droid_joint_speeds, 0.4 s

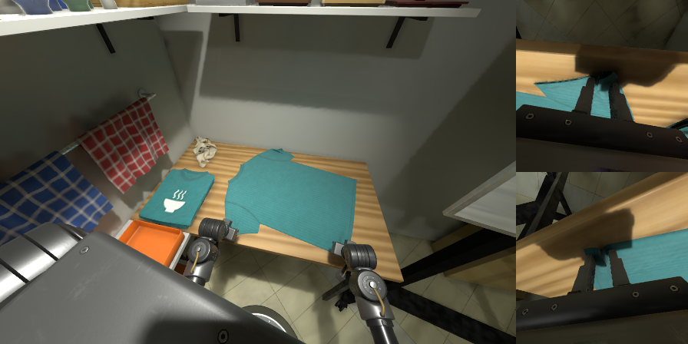R joints 5 8 -22 97 4 -75 19, 508 -190 17, 43 0 -90, 0 100 0, 23. L joints -13 -10 14 113 -6 -74 -11, 404 284 17, 43 0 -90, 0 100 0, 24. Torso joints 879. Base. Head 23 46. Camera 124 31 776, 64 27 -72, 39 -92 0

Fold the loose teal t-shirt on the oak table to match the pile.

[0.03, 0.01, -0.08, -0.01, 0.05, -0.02, 0.03, 0.92, 0.00, -0.03, 0.04, 0.01, -0.04, 0.01, -0.01, 0.90, 0.000, 0.000, 0.000, 0.000, 0.00, 0.00]
